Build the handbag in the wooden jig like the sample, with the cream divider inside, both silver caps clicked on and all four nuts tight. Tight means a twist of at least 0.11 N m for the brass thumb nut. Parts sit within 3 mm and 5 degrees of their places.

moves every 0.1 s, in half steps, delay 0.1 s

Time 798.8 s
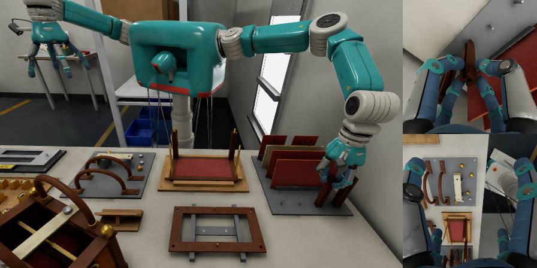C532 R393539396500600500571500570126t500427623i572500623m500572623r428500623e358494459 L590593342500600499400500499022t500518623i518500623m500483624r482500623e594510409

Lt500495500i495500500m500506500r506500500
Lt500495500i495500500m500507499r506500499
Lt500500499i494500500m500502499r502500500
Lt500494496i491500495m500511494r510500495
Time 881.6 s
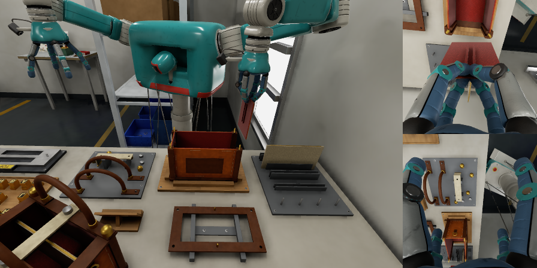C532 R393539396500600500571500570126t500427623i572500623m500572623r428500623e358494459 L532550377500600500425500566002t500507622i507500623m500491622r491500622e595496417

L487504499e492494490
L497500499499502503500
hold
L503498503500500500500
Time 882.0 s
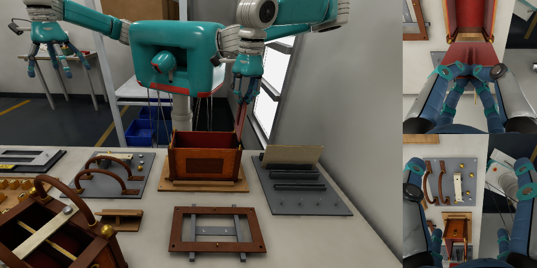C532 R393538396500600500571500570126t500427623i572500623m500572623r428500623e358494459 L529551376499600499430500571002t500507622i507500623m500491622r491500622e593496413

L501498502
L499506503497500497500
L500514504494502496500
L501518504
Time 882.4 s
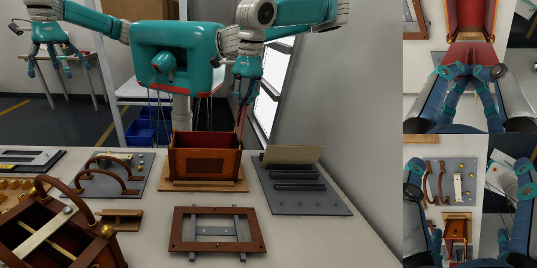C532 R393539396500600500571500570126t500427623i572500623m500572623r428500623e357494459 L529553377501600497430502572002t500507622i507500623m500491622r491500622e593496413

L501520504497500499500
L501518504
L501516502
L501516502
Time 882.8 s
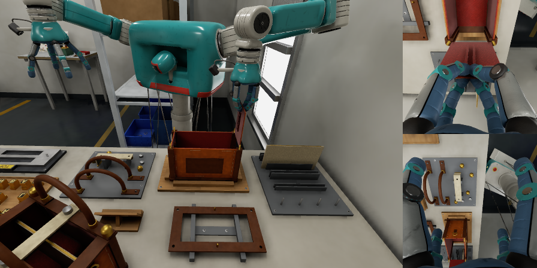C532 R393539396500600500571500570126t500427623i572500623m500572623r428500623e357494459 L530557377502600496430504571002t500507622i507500623m500491622r491500622e593497413

L501516502
L501514502
L501512502
L501506502
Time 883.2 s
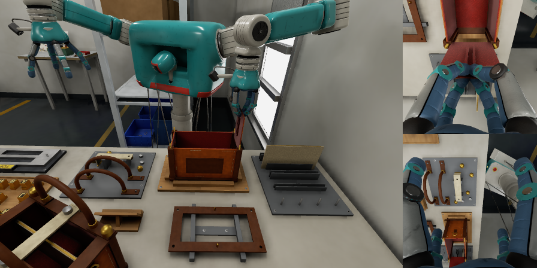C532 R393539396500600500571500570126t500427623i572500623m500572623r428500623e358494459 L530561377501600496430504571002t500507622i507500623m500491622r491500622e593497412

hold
hold
L501508502
L501524502
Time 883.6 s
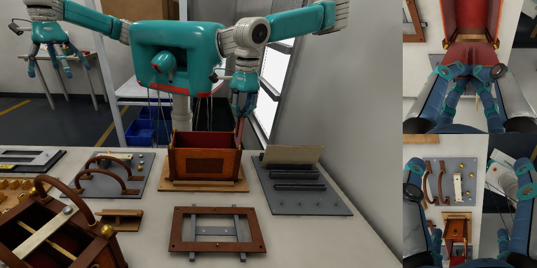C532 R393539396500600500571500570126t500427623i572500623m500572623r428500623e358494459 L530562377501600496430504571002t500507622i507500623m500491622r491500622e593498412

L501542502
L501556502
L501564502
L501564502
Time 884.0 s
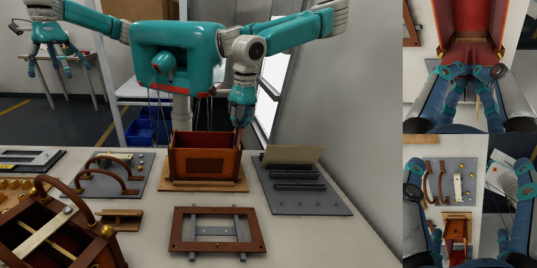C532 R393539396500600500571500570126t500427623i572500623m500572623r428500623e357494459 L530573377502600496430504571002t500507622i507500623m500491622r491500622e592500410

L501554502
L501542504e491510486
L501530504e492504490
L501520502t500488492i479499485m501520486r519499487
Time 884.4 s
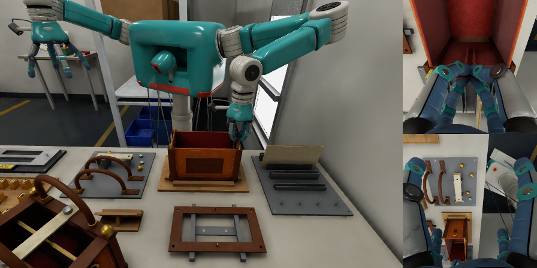C532 R393539396500600500571500570126t500427623i572500623m500572623r428500623e357494459 L530585377502600496430504571002t500507622i507500623m500491622r491500622e590503407

L501508502t500496498i492500496m500507497r507500497
Lt500501500i501500500m500499500r499500500
Lt500502500i502500500m500498500r498500500
Lt500503499i503500499m500497499r497500499
Lt500504499i504500499m500496499r496500499
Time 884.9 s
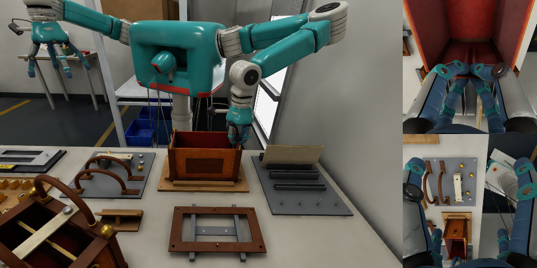C532 R393539396500600500571500570126t500427623i572500623m500572623r428500623e358494459 L530587377502600496430504571007t500510622i510500623m500489623r489500623e589503406

Lt500514500i515500500m500487500r487500500
Lt500516501i517500500m500485500r485500501
Lt500511501i513500500m500490500r490500501
Lt500503501i505500501m500496501r496500501
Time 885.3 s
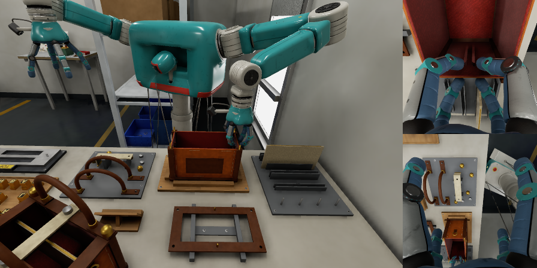C532 R393539396500600500571500570126t500427623i572500623m500572623r428500623e358494459 L530587377502600496430504571032t500523622i522500623m500478622r478500622e589504406

hold
hold
Li499500500
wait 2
L501486502
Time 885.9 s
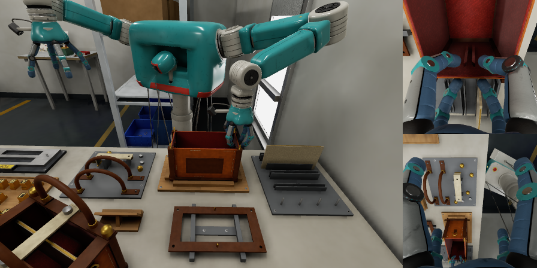C532 R393539396500600500571500570126t500427623i572500623m500572623r428500623e358494459 L530587377502600496430504571034t500524623i524500623m500476623r476500623e589504406

L501474502
L501462502500498500500
L505456502499496498500
L516468503500488500500
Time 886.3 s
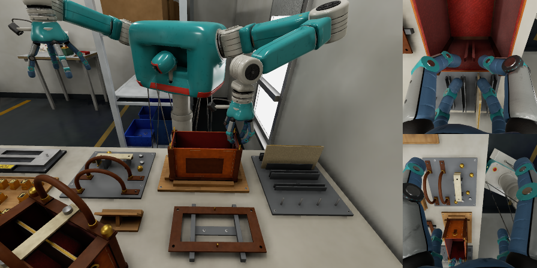C532 R393539396500600500571500570126t500427623i572500623m500572623r428500623e358494459 L530582377502600496430504571034t500524623i524500623m500476623r476500623e590502407

L529486504500476500500
L545498507500462500500
L559502508501450502500
L570506510501442502500
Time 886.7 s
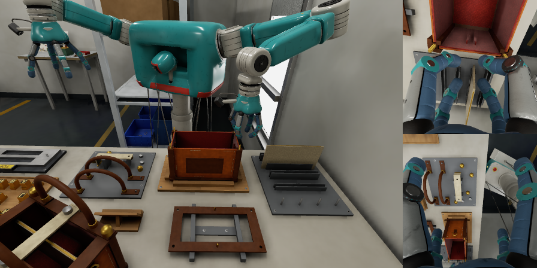C532 R393539396500600500571500570126t500427623i572500623m500572623r428500623e358494459 L536578377502600497418504557034t500524623i524500623m500476623r476500623e594501413

L576510510501436502500
L578512509501434502500
L578514509501434502500
L578512509501434502500
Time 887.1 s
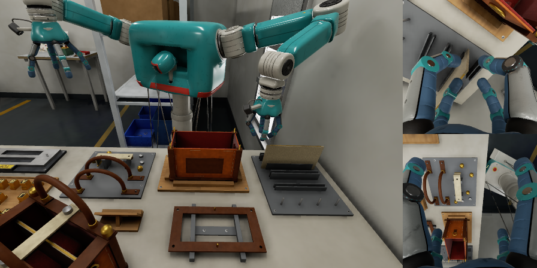C532 R393539396500600500571500570126t500427623i572500623m500572623r428500623e358494459 L552581379501600498401502513034t500524623i524500623m500476623r476500623e601499425

L579512511500434500500
L579512511500434500500e515500546
L578512509501436502500e511500541
L569516508499442503500e507498531
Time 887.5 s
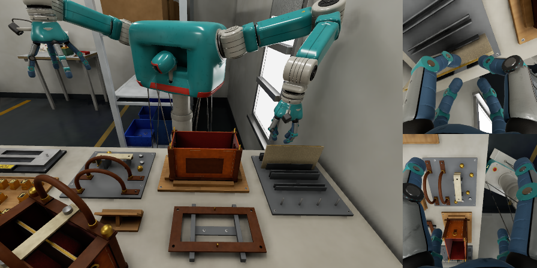C532 R393538396500600500571500570126t500427623i572500623m500572623r428500623e358494459 L570584381501600500407501463034t500524623i524500623m500476623r476500623e604498436

L560522507500448500500
L540530504500466500500
L521538505500484500500
L507534502500494500500
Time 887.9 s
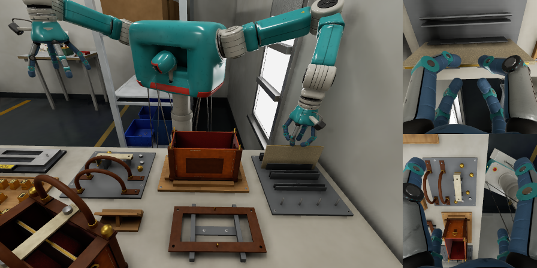C532 R393538397500600500571500570126t500427623i572500623m500572623r428500623e357494459 L582590382499600500427499431034t500524623i524500623m500476623r476500623e605498440

L503526501
L500512500
hold
hold
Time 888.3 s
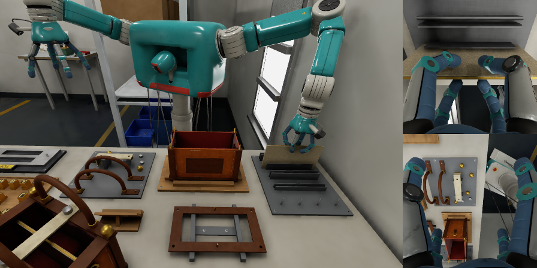C532 R393539396500600500571500570126t500427623i572500623m500572623r428500623e357494459 L583596382499600500429499429034t500524623i524500623m500476623r476500623e605498437

hold
hold
hold
L500498500
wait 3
L499500503499500498500
L499504503t500496500i495500500m500505500r504500500
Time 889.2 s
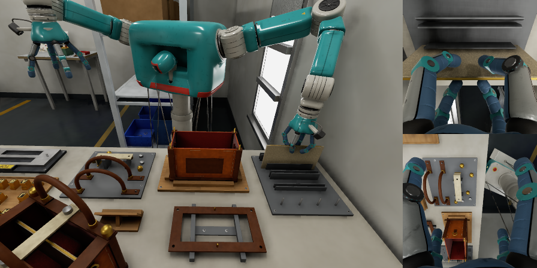C532 R393539396500600500571500570126t500427623i572500623m500572623r428500623e357494459 L583596382500600500429500429034t500524623i524500623m500476623r476500623e605498436

Lt500495500r505500500
Lt500495500i495500500m500506500r505500500
Lt500495500i494500500m500506500r505500500
Lt500495500i494500500m500506500r505500500
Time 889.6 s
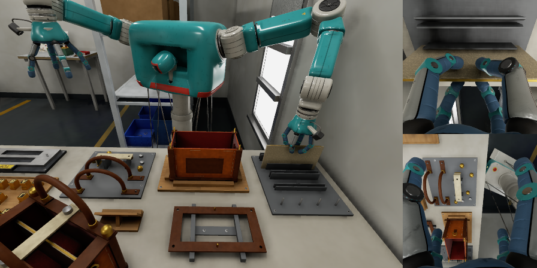C532 R393539396500600500571500570126t500427623i572500623m500572623r428500623e358494459 L583597382500600500429500429024t500519623i520500623m500481623r481500623e605499436

Lt500495500i494500500m500506500r505500500
Lt500495500i494500500m500506500r505500500
Lt500495500i494500500m500506500r505500500
Lt500495500i494500500m500506500r506500500
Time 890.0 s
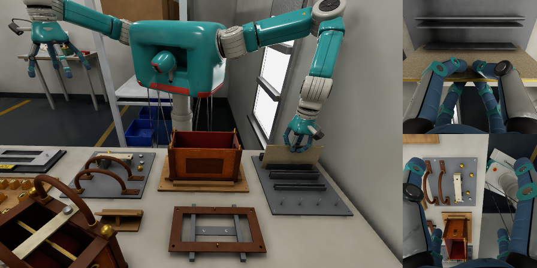C532 R393539396500600500571500570126t500427623i572500623m500572623r428500623e358494459 L583597382500600500429500429013t500513623i513500624m500487624r486500623e605499436

Lt500498500i493500499m500502499r506500500
Lt500496498i493500497m500507496r506500497
Lt500489493i483500489m500518489r516500490
Lt500482488i474500481m500528481r525500482
Lt500480486i472500478m500529478r527500479
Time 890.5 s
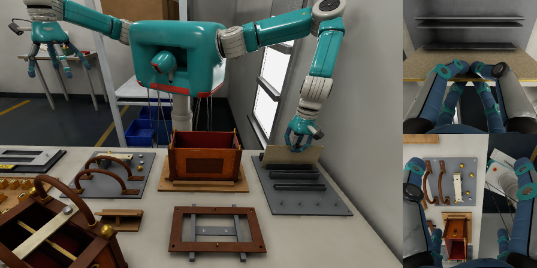C532 R393539396500600500571500570126t500427623i572500623m500572623r428500623e358494459 L583597382500600500429500429008t500511623i510500624m500489624r489500623e605499436

L500496500t500482488i473500480m500528479r525500481
L500486500
L500472500
L501456502m500527480
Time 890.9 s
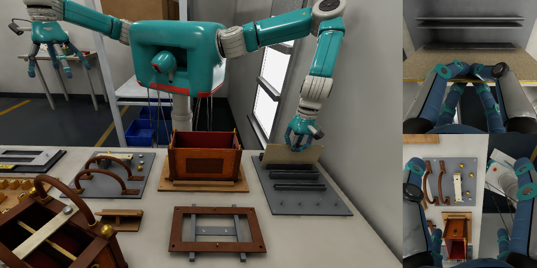C532 R393539396500600500571500570126t500427623i572500623m500572623r428500623e358494459 L583596382500600500429500429005t500509622i509500623m500491623r491500622e605498436

L501446502
L494454500
L485462499
L471454498
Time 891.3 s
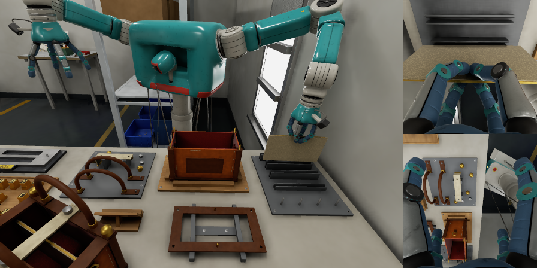C532 R393538397500600500571500570126t500427623i572500623m500572623r428500623e358494459 L582586382500600499429500429005t500509622i509500623m500491623r491500622e605497442

L454442498
L441432496
L434424495e500506489
L430422494
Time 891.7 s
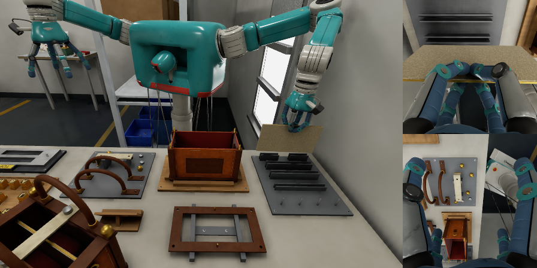C532 R393538397500600500571500570126t500427623i572500623m500572623r428500623e358494459 L573574381500600499429500429005t500509622i509500623m500491623r491500622e605496442

L428426495
L421446495
L412466494
L404482493
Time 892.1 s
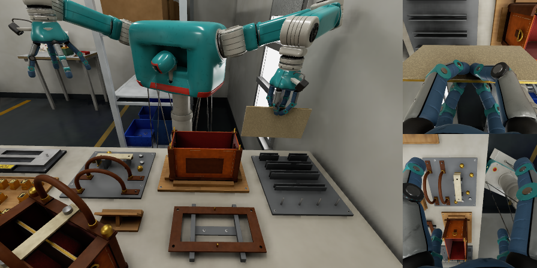C532 R393538397500600500571500570126t500427623i572500623m500572623r428500623e358494459 L557559380500600499429500429004t500509622i509500623m500491623r491500622e604497435

L399490493
L399494493
L399494493
L397494494
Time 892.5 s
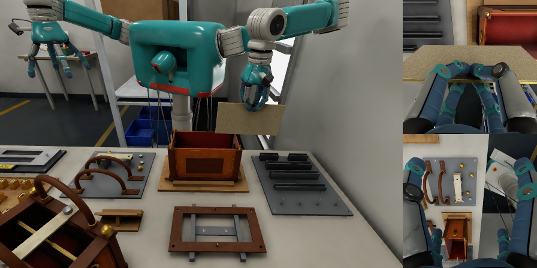C532 R393539396500600500571500570126t500427623i572500623m500572623r428500623e358494459 L534557379500600500429500429004t500509622i509500623m500491623r491500622e596497417

L399494493e433494425
L408494494e431494434
L418494497e437498445
L442496498499500503500
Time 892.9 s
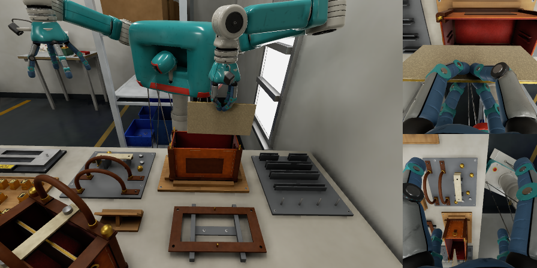C532 R393539396500600500571500570126t500427623i572500623m500572623r428500623e358494459 L512556377500600500429500429004t500509622i509500623m500491623r491500622e581497400

L467496497
L485496501
hold
hold
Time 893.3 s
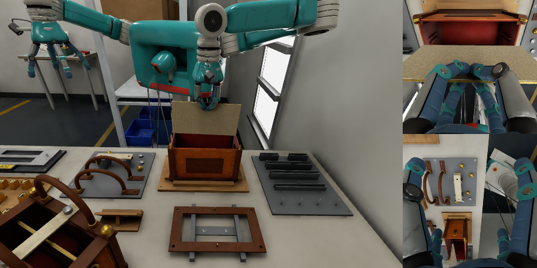C532 R393539396500600500571500570126t500427623i572500623m500572623r428500623e358494459 L503556377499600499429499429004t500509622i509500623m500491623r491500622e574497394

hold
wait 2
L503498501
hold
hold
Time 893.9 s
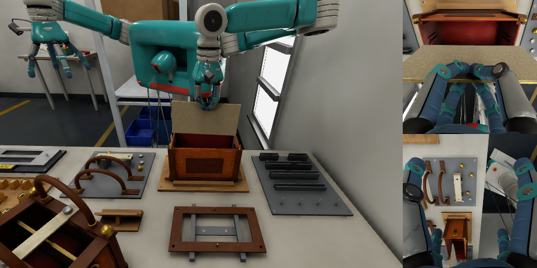C532 R393539396500600500571500570126t500427623i572500623m500572623r428500623e358494459 L503556377499600499429499429004t500509622i509500623m500491623r491500622e574497394

Lt500483489i473500479m501527480
hold
L501498502
L501506504499500498500
L501518504501500497500
L501530502501500497500
L501538502500500496500
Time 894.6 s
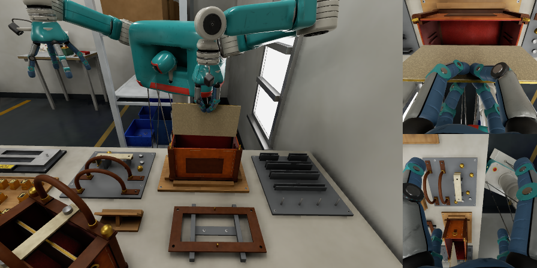C532 R393539396500600500571500570126t500427623i572500623m500572623r428500623e358494459 L503558377500600500429500429004t500509622i509500623m500491623r491500622e574498394

L501534504500500496500
L499522503
L499516503
L501516502
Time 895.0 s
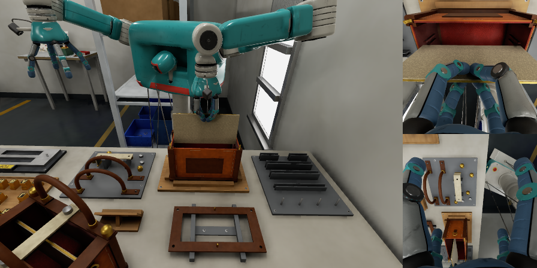C532 R393539396500600500571500570126t500427623i572500623m500572623r428500623e358494459 L503566377503600500429502429004t500509622i509500623m500491623r491500622e572501392

L503516501
L501516502
L501514502
L501510502
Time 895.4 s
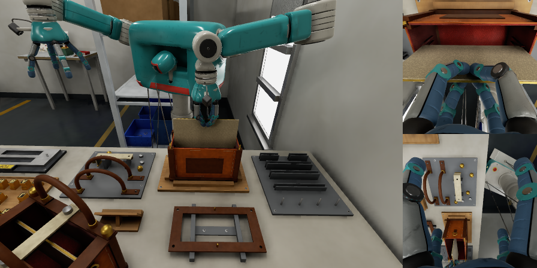C532 R393539396500600500571500570126t500427623i572500623m500572623r428500623e358494459 L503570377503600500429502429004t500509622i509500623m500491623r491500622e572503391

L501504502
hold
hold
L501506502
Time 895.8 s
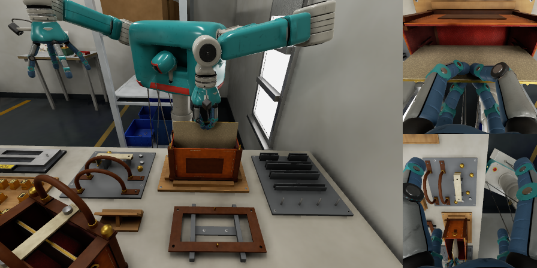C532 R393539396500600500571500570126t500427623i572500623m500572623r428500623e358494459 L503572377503600500429502429004t500509622i509500623m500491623r491500622e572504391

L501518502
L501532502
L501544502
L501552502e490518491
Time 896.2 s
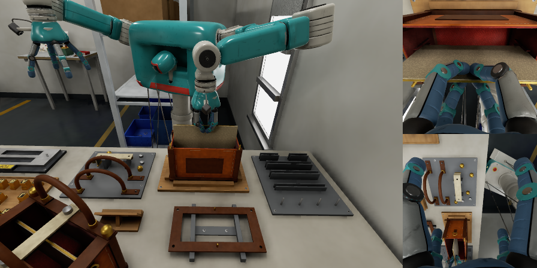C532 R393539396500600500571500570126t500427623i572500623m500572623r428500623e358494459 L503576377503600500429502429004t500509622i509500623m500491623r491500622e571506390

L501552502
L501540502500500500500
L501530502
L501520502
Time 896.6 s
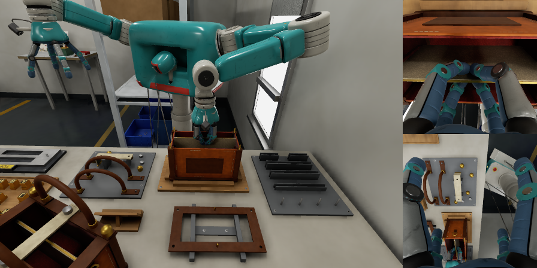C532 R393539396500600500571500570126t500427623i572500623m500572623r428500623e358494459 L503588377503600501429503429004t500509622i509500623m500491623r491500622e569510388

L501514504t500487493i478499485m501522486r519499488
Lt500496498i492500496m500508496r507500497
Lt500501500i501500500m500499500r499500500
L501498502t500502500i502500500m500498500r498500500
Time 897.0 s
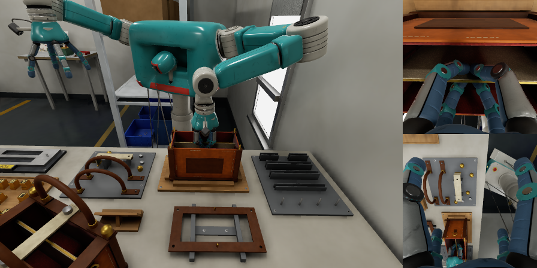C532 R393539396500600500571500570126t500427623i572500623m500572623r428500623e358494459 L503592377503600500429502429006t500510623i510500623m500490623r490500623e569512388

Lt500503499i503500499m500497499r497500499
Lt500504499i503500499m500496499r496500499
Lt500513500i513500500m500487500r487500500
Lt500515501i515500500m500485500r485500501
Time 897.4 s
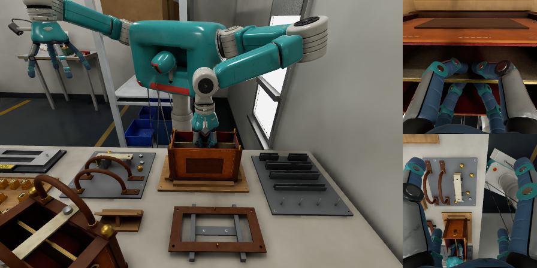C532 R393539396500600500571500570126t500427623i572500623m500572623r428500623e358494459 L503592377503600500429502429013t500514622i513500623m500487623r486500622e569512388

Lt500509501i512500500m500490500r491500501
Li505500500m500496500
Lt500499500i500500501
hold
